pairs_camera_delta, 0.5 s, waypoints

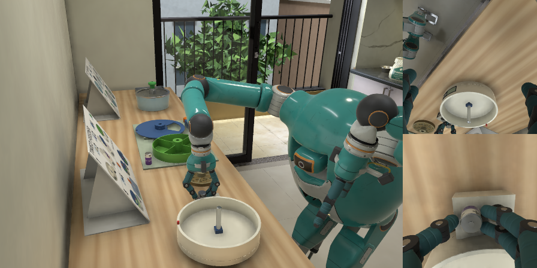R 1 190 1134, 1 91 40, 98 -8 17, 26, tips 0 -23 146, 12 21 147, -12 20 147. L 288 157 792, -20 85 50, -58 31 -75, 126, tips 0 75 145, 12 -74 147, -12 -74 147. Base. Camera 675, 1 -92 -39

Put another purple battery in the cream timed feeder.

R: position x=-12 y=-36 z=+2 rotation rx=+0.4 ry=-0.5 rz=+0.0 grip=+7 thumb thumb_x=+0 thumb_y=-4 thumb_z=+0 index index_x=+0 index_y=+4 index_z=+0 middle middle_x=+0 middle_y=+6 middle_z=+0 | L: position x=+0 y=+0 z=+0 | base forward=+0 left=+0 turn_left=+0.0
